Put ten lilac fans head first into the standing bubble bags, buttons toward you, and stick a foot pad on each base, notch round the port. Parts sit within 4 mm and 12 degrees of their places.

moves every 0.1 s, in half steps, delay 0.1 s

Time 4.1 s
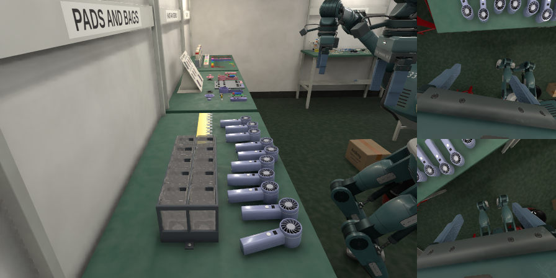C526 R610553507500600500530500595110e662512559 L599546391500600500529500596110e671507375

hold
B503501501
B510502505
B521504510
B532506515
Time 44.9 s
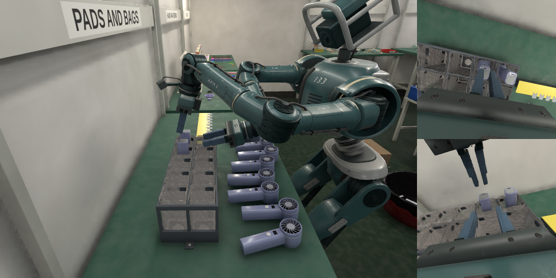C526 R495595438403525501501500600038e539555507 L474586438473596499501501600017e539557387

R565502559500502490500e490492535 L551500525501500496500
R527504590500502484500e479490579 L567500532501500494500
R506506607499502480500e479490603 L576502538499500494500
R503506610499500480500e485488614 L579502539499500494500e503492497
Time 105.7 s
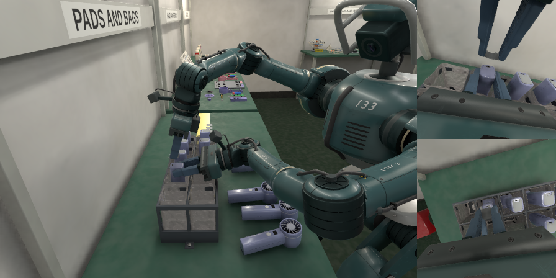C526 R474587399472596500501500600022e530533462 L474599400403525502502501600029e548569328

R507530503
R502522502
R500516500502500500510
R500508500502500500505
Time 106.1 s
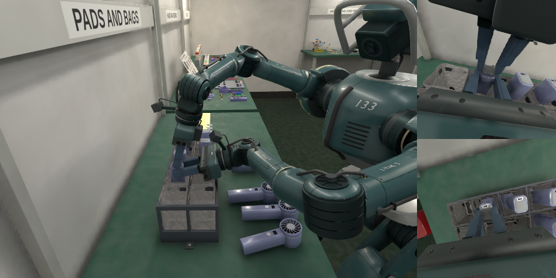C526 R475593400473596501501500600026e528536463 L474599400403525502502501600029e548569328

R502502500500500500500
R500502500
hold
R500496500
R500492500
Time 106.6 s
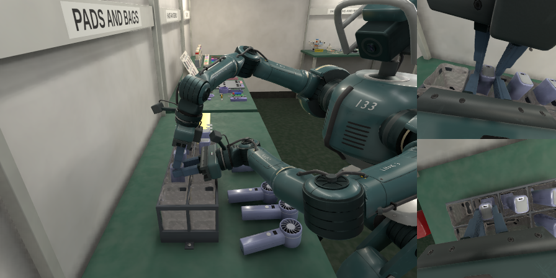C526 R475594400473596501501500600027e528536464 L474599400403525502502501600029e548569328

hold
hold
hold
R494500499500500500486
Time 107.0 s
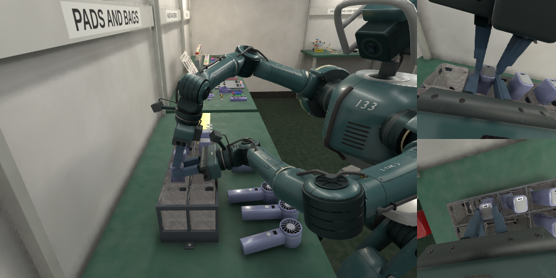C526 R475593400473596501502500600027e529536463 L474599400403525502502501600029e548569328

R489500498
R489506498
R494512499
R498514500
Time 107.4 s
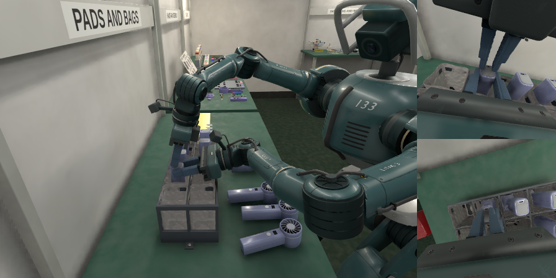C526 R473593400473596501501500600013e528537462 L474599400403525502502501600029e548569328

R498516500
hold
R498516502
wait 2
R498496500
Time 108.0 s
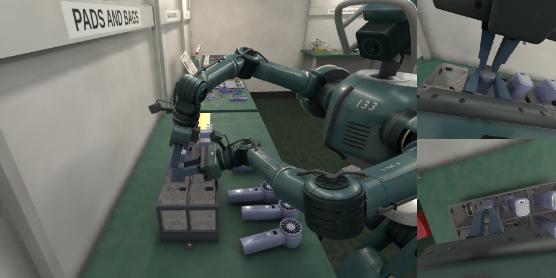C526 R473593400472596500501500600013e528537463 L474599400403525502502501600029e548569328

R498474500
R498458500e509478494
R500456500 L502500500500500500510
R500474500
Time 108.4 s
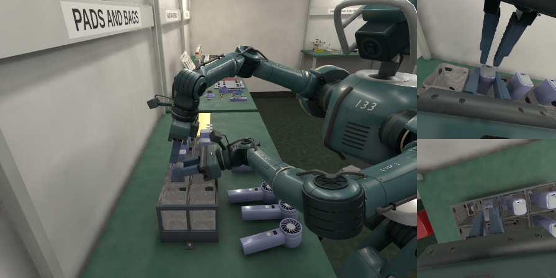C526 R473588400473596501502500600013e530534462 L474599400403525502503501600031e548569328

hold
R500500500
hold
L500500498500500500492
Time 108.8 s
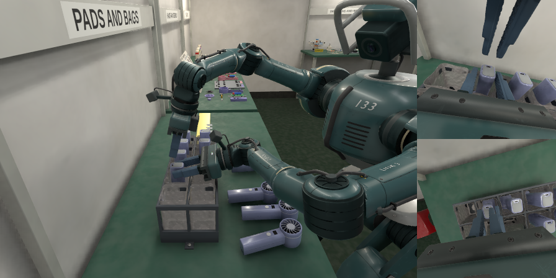C526 R473586400473596501502500600013e530533461 L474599400403525502503501600039e548569328

hold
hold
hold
L500500502500500500511
hold
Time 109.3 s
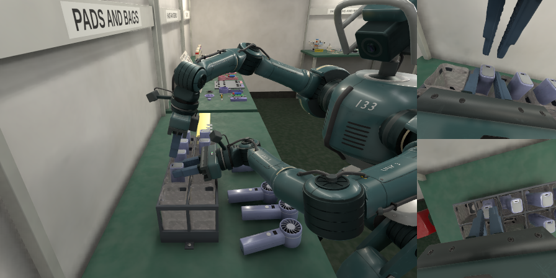C526 R473586400473596501502500600013e530533461 L474599400403525502503501600031e548569328

hold
hold
hold
hold
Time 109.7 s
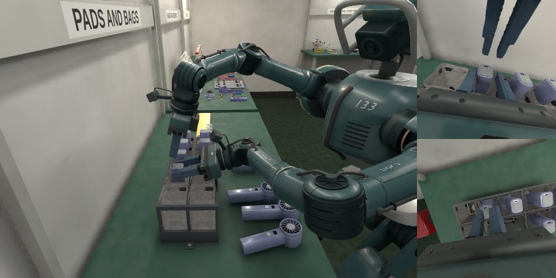C526 R473586400473596501502500600013e530533461 L474599400403525502503501600042e548569328

L498500500500500500478
hold
hold
hold
